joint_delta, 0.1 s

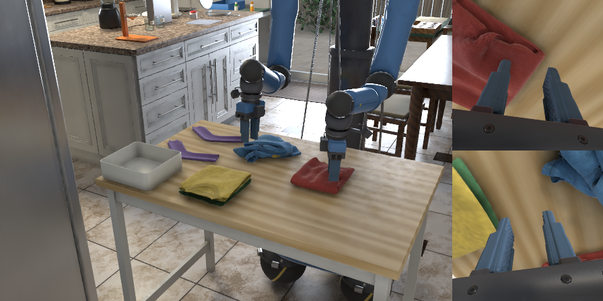R joints -6 11 105 -1 -110 -68, 504 -172 897, 9 -1 -100, -96 27 -9, 36. L joints -9 22 80 2 -103 -60, 555 131 849, -3 -3 -100, 94 34 -4, 40. Torso joints 701. Base. Camera 1814 457 1505, -80 -44 -41, -47 88 -3

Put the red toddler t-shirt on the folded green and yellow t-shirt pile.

R462538433523508507500 L508518469513496435500
